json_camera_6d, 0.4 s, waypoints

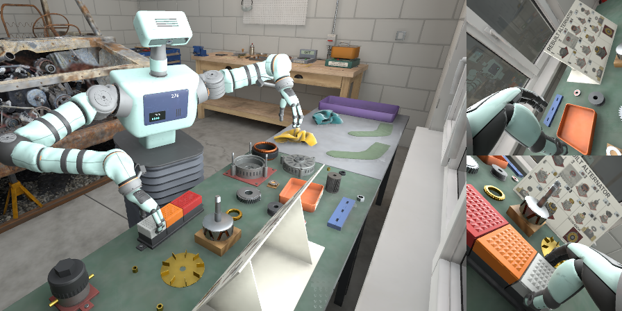R -239 202 843, 0 89 45, 81 26 -52, 52, tips 12 7 104, 18 71 105, 3 71 105. L 194 -119 1008, -1 90 43, -52 -38 77, 63, tips 13 -1 105, 20 -77 106, 6 -77 106. Base. Camera 606, 1 -90 -43
{"right": {"position": [-0.239, 0.202, 0.843], "rotation": [0.580, -0.364, 0.729, 0.814, 0.259, -0.519], "gripper": 0.052, "thumb": [0.012, 0.007, 0.104], "index": [0.018, 0.071, 0.105], "middle": [0.003, 0.071, 0.105]}, "left": {"position": [0.194, -0.119, 1.008], "rotation": [-0.853, 0.214, -0.476, -0.522, -0.376, 0.766], "gripper": 0.063, "thumb": [0.013, -0.001, 0.105], "index": [0.020, -0.077, 0.106], "middle": [0.006, -0.077, 0.106]}, "base": [0.000, 0.000, 0.000]}

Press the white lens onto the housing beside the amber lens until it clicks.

{"right": {"position": [-0.239, 0.219, 0.852], "rotation": [0.580, -0.365, 0.728, 0.815, 0.263, -0.517], "gripper": 0.037, "thumb": [0.016, 0.050, 0.091], "index": [0.017, 0.042, 0.098], "middle": [0.004, 0.057, 0.102]}, "left": {"position": [0.195, -0.119, 1.008], "rotation": [-0.853, 0.215, -0.476, -0.522, -0.376, 0.766], "gripper": 0.063, "thumb": [0.013, -0.001, 0.105], "index": [0.020, -0.077, 0.106], "middle": [0.006, -0.077, 0.106]}, "base": [0.000, 0.000, 0.000]}
